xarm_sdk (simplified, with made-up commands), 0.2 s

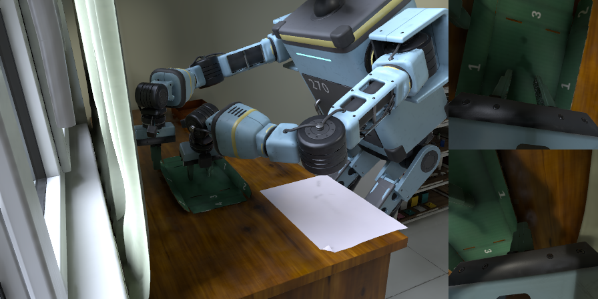R 646 -91 40, 7 -1 -100, 100 -3 7, 0. L 539 -18 17, -1 -44 -90, -100 2 0, 44. Base. Camera 807 927 492, -32 -87 -38, -93 37 -6
right.set_servo_cartesian([645.9, -91.0, 39.6, 176.0, 0.2, 88.5])
right.set_gripper_position(0)
left.set_servo_cartesian([538.7, -18.0, 16.6, -179.8, -25.9, -91.4])
left.set_gripper_position(338)
base.move(0.0, 0.0, 0.0)

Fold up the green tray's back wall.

right.set_servo_cartesian([631.1, -90.8, 41.6, 177.1, 0.3, 88.4])
left.set_servo_cartesian([538.4, -17.8, 2.8, -179.9, -25.4, -91.0])
left.set_gripper_position(340)
base.move(0.0, -0.2, 0.0)
